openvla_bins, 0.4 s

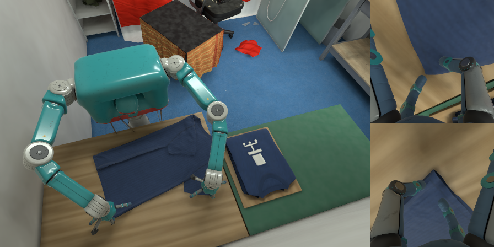R -354 434 1006, -2 51 86, -46 -77 44, 32, tips 0 -23 123, 96 0 108, 0 23 123, -93 0 111. L 118 338 1066, 0 50 86, -38 -80 47, 33, tips 0 23 123, 96 0 109, 0 -23 123, -93 0 111. Base. Camera 1132, 0 -50 -86

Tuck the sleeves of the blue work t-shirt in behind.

127 135 143 128 128 128 66 128 128 128 128 128 128 128 128 128 128 128 128 126 136 139 127 131 131 66 128 128 128 128 128 128 128 128 128 128 128 128 128 128 128
